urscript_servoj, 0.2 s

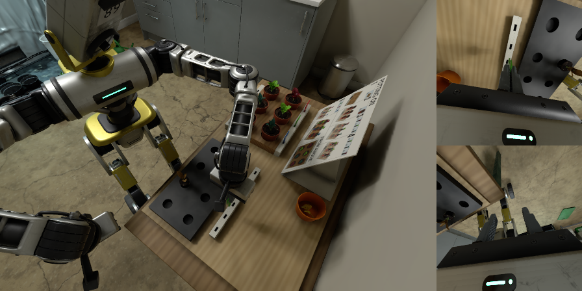R joints 119 42 -123 95 -54 90 46, 403 -220 174, -34 2 -94, -6 -100 0, 54. L joints 92 23 -88 74 -89 92 -23, 528 104 144, 1 -1 -100, -97 -26 -1, 2. Torso joints 332. Base. Camera 702 -84 748, -46 38 -81, 64 77 0
servoj([2.0817, 0.7306, -2.1457, 1.6540, -0.9501, 1.5749, 0.8060]) # right
rq_move(131) # right
servoj([1.6114, 0.3967, -1.5433, 1.2962, -1.5502, 1.6125, -0.4063]) # left
rq_move(251) # left
set_torso([0.332])
set_base([0.000, 0.000, 0.0000])

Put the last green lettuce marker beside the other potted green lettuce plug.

servoj([1.6302, 0.5546, -1.5278, 1.4355, -1.5314, 1.6441, -0.4232]) # left
rq_move(255) # left
set_base([0.000, 0.000, 0.0003])
